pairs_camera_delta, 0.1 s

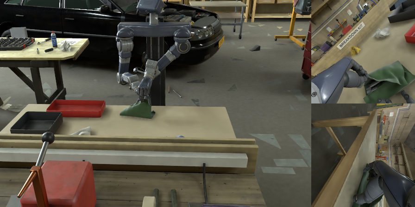R -89 37 2064, -21 90 -38, 96 11 -27, 53, tips 15 1 124, 15 93 125, 6 43 74, -10 40 66, -21 39 60. L -86 -29 1962, -5 96 26, 32 -24 92, 0, tips 16 -45 124, 25 -48 125, 7 -51 126, -11 -43 56, -22 -42 51. Base. Camera 1744, -1 -90 -43

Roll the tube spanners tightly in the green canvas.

R: position x=+0 y=+0 z=-2 thumb thumb_x=+0 thumb_y=+0 thumb_z=+0 index index_x=+0 index_y=+0 index_z=+0 middle middle_x=+0 middle_y=+0 middle_z=+0 little little_x=+0 little_y=+0 little_z=+0 | L: grip=+1 thumb thumb_x=+1 thumb_y=-12 thumb_z=-4 index index_x=-3 index_y=+7 index_z=-3 middle middle_x=-1 middle_y=+9 middle_z=-5 ring ring_x=+0 ring_y=+0 ring_z=+0 little little_x=+1 little_y=+1 little_z=+0 | base forward=+0 left=+0 turn_left=+0.0
